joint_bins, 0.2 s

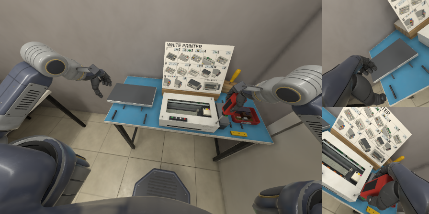R joints 68 80 -65 120 67 -90 42, 441 -250 1059, -2 0 -100, 100 4 -2, 36, tips 15 19 125, 21 70 126, 4 71 126, -13 71 122, -28 65 109. L joints 81 81 -64 115 74 -85 28, 439 331 1073, 0 0 -100, -100 0 0, 65, tips 15 -7 124, 21 -86 126, 3 -87 125, -12 -87 122, -27 -88 109. Torso joints 577. Base. Camera 107 11 1430, 59 9 -80, 15 -99 0

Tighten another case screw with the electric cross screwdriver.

129 125 124 128 124 130 127 57 128 128 128 128 128 128 128 128 128 128 128 128 128 128 128 127 128 128 127 128 128 128 173 128 128 128 128 128 128 128 128 128 128 128 128 128 128 128 128 128 128 128
